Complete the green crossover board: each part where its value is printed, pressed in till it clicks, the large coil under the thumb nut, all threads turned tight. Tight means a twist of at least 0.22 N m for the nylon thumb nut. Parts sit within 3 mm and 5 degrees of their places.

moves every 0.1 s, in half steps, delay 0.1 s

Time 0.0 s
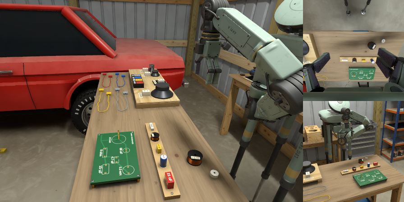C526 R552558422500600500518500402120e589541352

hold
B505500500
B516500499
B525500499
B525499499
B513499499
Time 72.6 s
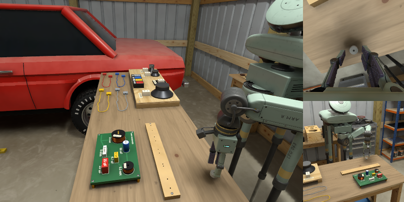C526 R557617364500600500517500599046e644564340

R500506500
hold
hold
hold
R501508502
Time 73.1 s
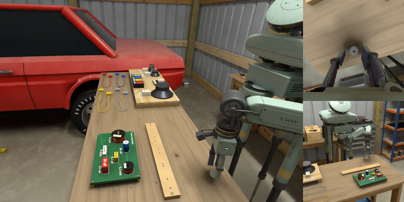C526 R557619364500600500517500599046e644565340

R503518505
R501524502
R500522500500500500471
R500516500
R500508500
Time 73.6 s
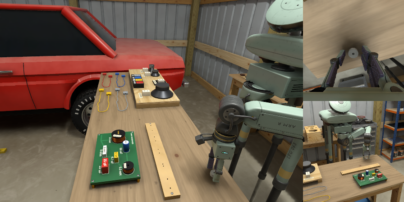C526 R557624364500600500517500599045e644566339

hold
hold
hold
R500496500
R498480500
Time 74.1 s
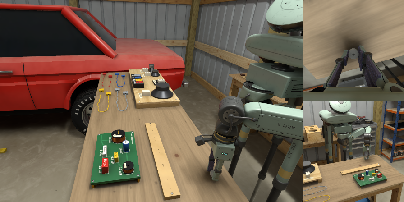C526 R557624364500600500517500599026e644567339

R493460502498498500500
R477442511498490500500
R456432520500482500500
R433446531502474500500e418460492
R416468539500468500500e395478484
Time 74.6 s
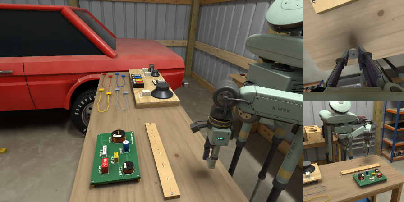C526 R551611367500600499508501600026e638559339

R405480542500464500500e381492483
R405486542500464500500e381496491
R405486542500464502500e383502498
R407488541500464502500e391502506
R407488543500464502500e397490518
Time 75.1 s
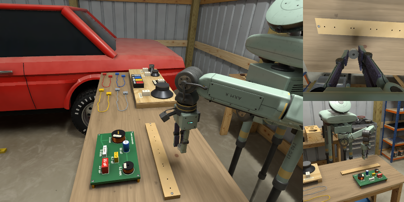C526 R525606379501600500475500597026e607556336

R407486543500464502500e400496522
R407486543500464502500e399506526
R405488542500462502500e403498536
R405488542500464502500
R407486543500464502500
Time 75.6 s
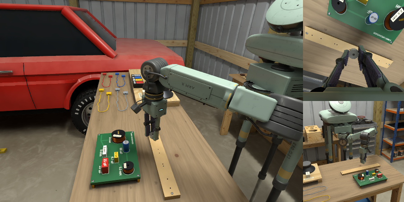C526 R500602390501600500443501582026e579555343

R408488539500464502500
R405488540500464502500
R407488541500464502500
R410492539499464504500
R431514528499474504500
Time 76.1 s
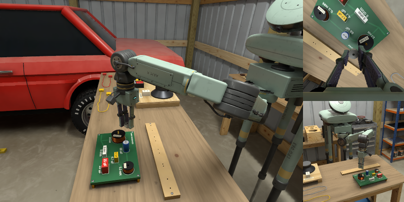C526 R475599402501600500419501559026e556552360

R457534514500484502500
R480536505
R494524500500498502500
R500514498
R500508498
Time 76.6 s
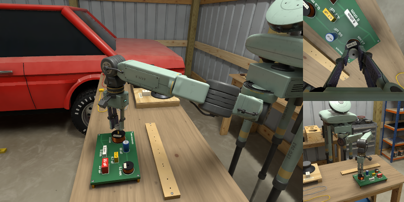C526 R467605405500600500413500550026e548555367

hold
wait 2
R500502500
R500504502
R500506502
R500508502
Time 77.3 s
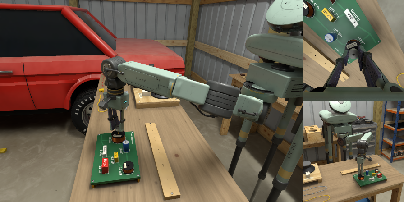C526 R467606405500600500413500550026e548555366

R500512500
R500514500
R500510500
R500506500500506500500
R500504500500544500500
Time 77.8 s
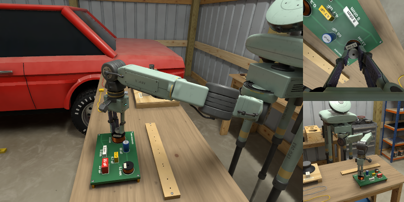C526 R467609405500600500413500550026e547556366

R500504498500586500500
R500504498500606498500
R499504498500610500500
R499502498500610500500
R499502498500612500500
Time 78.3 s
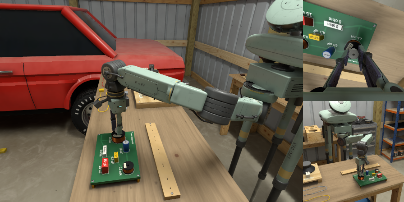C526 R467609405500600500468500595026e547560365

R499502498500610500500
R499502498500610500500
R497502497500608500500
R497502497500610500500
R496502499500610500500
